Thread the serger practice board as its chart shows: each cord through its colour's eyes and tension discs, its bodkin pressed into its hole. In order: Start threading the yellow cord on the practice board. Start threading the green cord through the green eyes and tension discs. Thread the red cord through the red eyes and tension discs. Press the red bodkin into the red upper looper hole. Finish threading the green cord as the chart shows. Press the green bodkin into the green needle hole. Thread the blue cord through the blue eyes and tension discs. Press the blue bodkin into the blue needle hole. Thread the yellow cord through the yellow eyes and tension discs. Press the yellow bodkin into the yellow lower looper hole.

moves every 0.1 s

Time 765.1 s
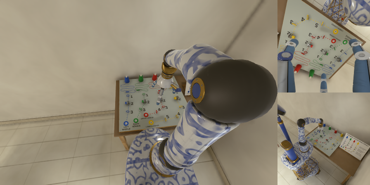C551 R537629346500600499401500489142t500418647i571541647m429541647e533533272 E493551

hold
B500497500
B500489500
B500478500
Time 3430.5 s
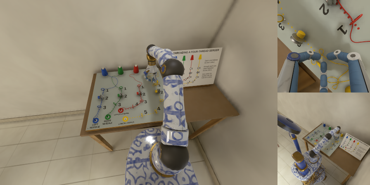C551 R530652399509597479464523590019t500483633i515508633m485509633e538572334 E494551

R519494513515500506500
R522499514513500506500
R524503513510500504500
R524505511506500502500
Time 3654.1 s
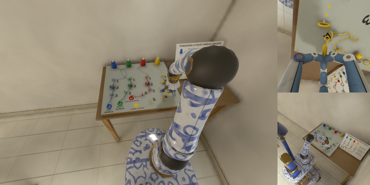C551 R564649367524596516492485599000t500493633i507506633m493504633e539538293 E494551

R502486508502495497500
R501485509502494497500
R500485509502492498500
R499485510502490498500
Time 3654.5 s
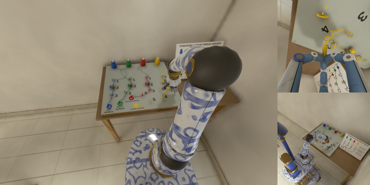C551 R564642370526594521482483597000t500493633i507506633m493504633e539537291 E494551

R498485510501487499500
R496486509500484499500
R495486509500482500500
R493486509501482500500
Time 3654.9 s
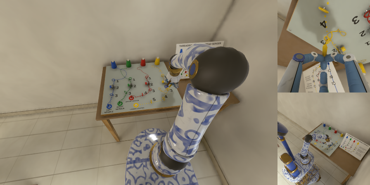C551 R562636375521594527460483590000t500493633i507506633m493504633e539536288 E494551

R492487509501482500500
R492488508500482500500
R491488508500482500500
R490487508500483500500
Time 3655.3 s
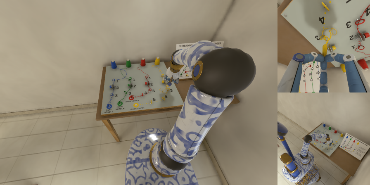C551 R558631379513594532437483576000t500493633i507506633m493504633e540536287 E494551

R490488507500483500500
R490488507500482500500
R490489507500482500500
R490489506499483500500i498498498
